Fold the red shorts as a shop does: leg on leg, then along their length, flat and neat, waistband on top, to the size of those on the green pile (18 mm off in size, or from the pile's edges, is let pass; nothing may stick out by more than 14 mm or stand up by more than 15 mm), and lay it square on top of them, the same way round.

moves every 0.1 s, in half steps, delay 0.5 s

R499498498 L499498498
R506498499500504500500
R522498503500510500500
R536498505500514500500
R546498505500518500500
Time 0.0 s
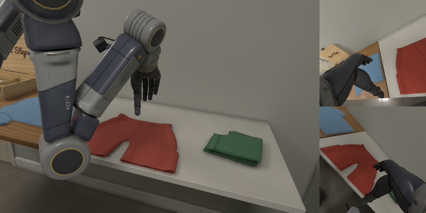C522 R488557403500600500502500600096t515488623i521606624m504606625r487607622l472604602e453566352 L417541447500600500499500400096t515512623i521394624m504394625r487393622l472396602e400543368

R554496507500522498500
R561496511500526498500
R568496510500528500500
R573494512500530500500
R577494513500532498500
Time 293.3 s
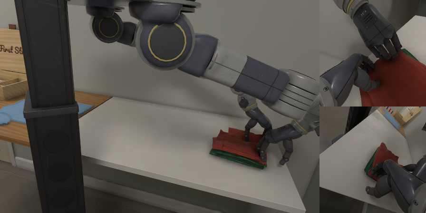C522 R606607415506600498408506538040t515519624i521574625m504574625r487575621l472577609e571532367 L602606443494600502407494537040t515481625i521426625m504426625r488425621l472423609e517525489

L496502501
R498496501 L496496501
R498486501 L495488503
R496476499 L496480501t500500499i500500499
R496470499 L498474501
R496478499 L496478499
R496490501i500499500m500498499r500499500
R496496501 Lt500500501
hold
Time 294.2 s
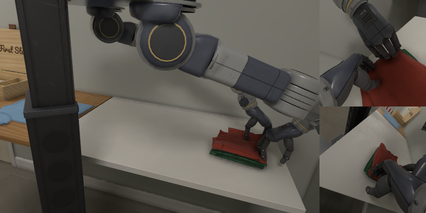C522 R607606415506600498408506538041t515519624i521575626m504576626r487575621l472577609e571532366 L602604444494600502407493537040t515481625i521426626m504426625r488425621l472423609e517525490

Rm500499500
Rt500504500i500495500m500496500r500496500l501496500 L498498501
R496490501t500512500i500487500m500488500r500488500l501488500 L498492501
R495484505m500488500r500488500l500488500 L499486504
R496482509t500506500m500494500r500495500l500495500 L502484509
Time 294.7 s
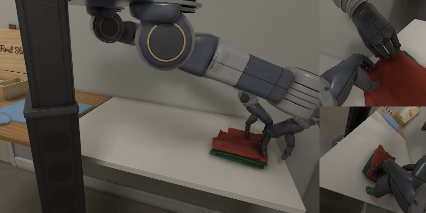C522 R606602415506600498408507538041t515519624i521574626m504575625r487575621l472577609e572530364 L602601444494600502407493537040t515481624i521426625m504426625r488425621l472423609e517523491

R496484516498498500500t500504500m500496500r500497500l500497500 L505486514500502502500
R497486522t500502499i500498499m500499499 L506488518
R496488526t500508497i500495498m500497498 L507492520500500500500
R496494526t500501500i500499500m500499500 L506498524
R496500524t500505499i500498499m500498500 L507502522
R497506522t501509498i500496499m500497500 L506506518
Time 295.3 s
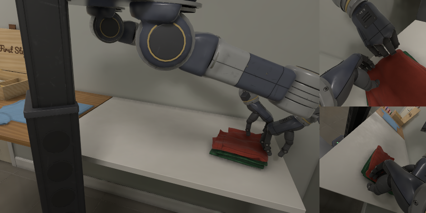C522 R606600416506600498408507538018t515530624i521562626m504564626r487563621l472565609e572529364 L602599444494600502407494537040t515481625i521426625m504426625r488425621l472423609e517522491

R496510517t500498501i500503500m499500500 L505510514
R496514509 L502514509
R497514505i500505501m500502501 L499514504
R496508501 L498508501
hold
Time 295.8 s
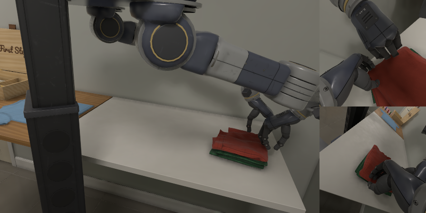C522 R606598422506600497407507537011t515534623i521559625m504561625r487562622l472564609e572528371 L605598450493600502408493537040t515481625i521426625m504426625r488425621l472423609e516523492

hold
R496498499
hold
hold
R496506499 L496506499
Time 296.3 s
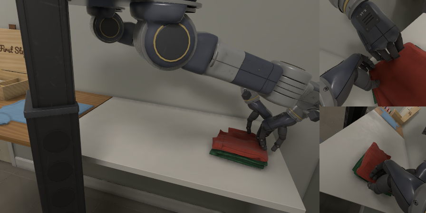C522 R606601425506600497407507537014t515533624i521561625m504561625r487562622l472564609e571529376 L606601452493600502408493538040t515481625i521426625m504426625r488425621l472423609e516526490

R496514499 L495512497
R494518499 L495516497
R494516499 L496514499e502506492
R496512499 L496510499e504502493
R496508499 L496508499
